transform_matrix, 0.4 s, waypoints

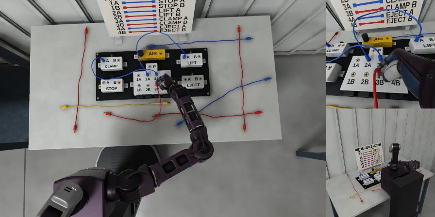R 514 -271 935, -3 70 -71, 92 -25 -29, 0, tips 4 31 103, 14 48 105, 5 38 53, -9 36 47, -19 35 43. Base. Camera 255 -300 2113, 11 0 -99, -4 -100 -1
matrix: 0.380 0.924 -0.032 0.514 0.669 -0.251 0.700 -0.271 0.639 -0.287 -0.713 0.935; gripper: 0.000; thumb: 0.004 0.031 0.103; index: 0.014 0.048 0.105; middle: 0.005 0.038 0.053; ring: -0.009 0.036 0.047; little: -0.019 0.035 0.043
base: 0.000 0.000 0.000

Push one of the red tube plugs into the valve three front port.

matrix: 0.380 0.925 -0.030 0.515 0.668 -0.251 0.700 -0.272 0.640 -0.286 -0.713 0.931; thumb: 0.017 0.056 0.092; index: 0.018 0.025 0.094; little: -0.018 0.036 0.043
